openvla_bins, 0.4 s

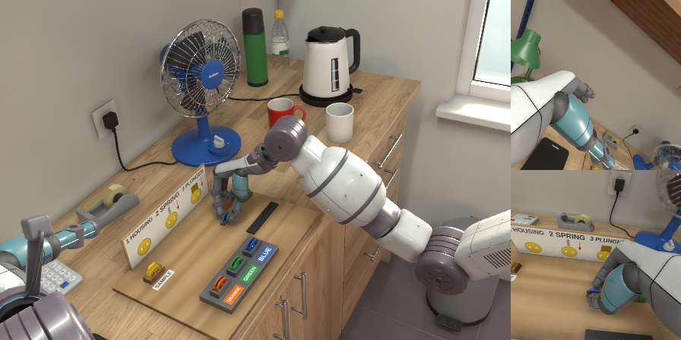R -71 101 1270, -18 94 30, -73 -33 60, 6, tips 21 39 153, 24 76 155, 9 54 93. L -273 77 630, 7 -26 96, 100 -4 -9, 119, tips 21 13 152, 30 -130 154, 6 -130 154. Camera 873, -8 -80 -60

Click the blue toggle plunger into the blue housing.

128 128 128 128 128 128 0 128 132 128 128 124 128 128 128 128 128 128 128 128 128 128 255 128 128 128 128 128 128 128 128 128
